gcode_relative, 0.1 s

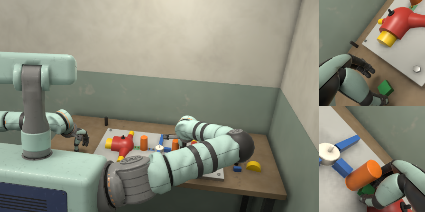R 571 -335 29, 2 1 -100, 100 -1 2, 20, tips 12 22 104, 17 55 105, 3 56 105. L 486 78 43, 0 0 -100, -99 16 0, 50, tips 13 -8 105, 18 -71 106, 3 -70 105. Base. Camera -466 -357 760, 89 11 -45, 14 -99 4

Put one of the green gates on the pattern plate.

T1 G91 G1 X0.2 Y-0.3 Z0.7 A0.0 B0.0 C0.0 S20.8
T1 M100 (thumb) 0.0 -2.3 0.1
T1 M100 (index) 0.0 2.1 0.0
T1 M100 (middle) 0.0 2.0 0.0
T2 G91 G1 X0.9 Y0.5 Z-6.3 A0.0 B0.0 C0.0 S41.2
T2 M100 (index) 0.0 1.7 0.0
T2 M100 (middle) 0.0 1.1 0.0
